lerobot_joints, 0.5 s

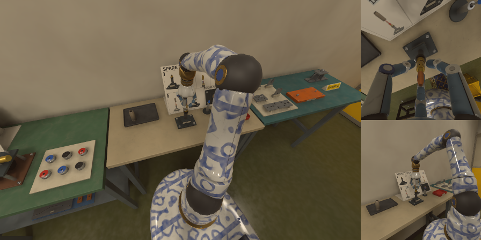R joints 55 26 40 97 -19 64 154, 478 -191 146, 0 -1 -100, -96 -29 0, 27, tips 0 -22 146, 18 11 147, -19 11 147. Torso joints 477. Base. Camera 7 113 678, 56 -32 -76, -49 -87 0
{"j1.pos": 54.9, "j2.pos": 25.8, "j3.pos": 40.1, "j4.pos": 97.0, "j5.pos": -18.8, "j6.pos": 63.7, "j7.pos": 153.7, "grip.pos": 19, "thumb_x.pos": 0.0, "thumb_y.pos": -21.6, "thumb_z.pos": 146.3, "index_x.pos": 18.5, "index_y.pos": 10.8, "index_z.pos": 146.6, "middle_x.pos": -18.6, "middle_y.pos": 11.1, "middle_z.pos": 146.6, "t1.pos": 477.2, "forward.pos": 0.0, "left.pos": 0.0, "turn_left.pos": 0.0}

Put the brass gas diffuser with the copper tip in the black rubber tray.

{"j1.pos": 54.8, "j2.pos": 25.9, "j3.pos": 40.1, "j4.pos": 96.8, "j5.pos": -18.9, "j6.pos": 63.8, "j7.pos": 153.9, "grip.pos": 12, "thumb_x.pos": 0.0, "thumb_y.pos": -17.6, "thumb_z.pos": 146.3, "index_x.pos": 14.5, "index_y.pos": 7.8, "index_z.pos": 146.6, "middle_x.pos": -14.6, "middle_y.pos": 8.1, "middle_z.pos": 146.6, "t1.pos": 477.2, "forward.pos": 0.1, "left.pos": 0.0, "turn_left.pos": 0.0}
